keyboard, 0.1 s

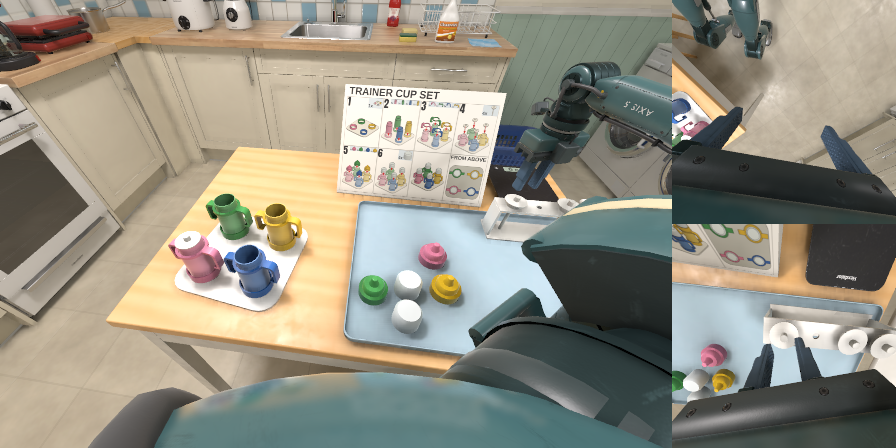R 427 367 495, -1 100 -1, 98 1 19, 30. L -429 154 -73, 0 100 0, -85 0 -53, 110. Base. Head -32 45. Camera 525, 0 71 71, 100 0 0

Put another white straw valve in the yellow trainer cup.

R> f2
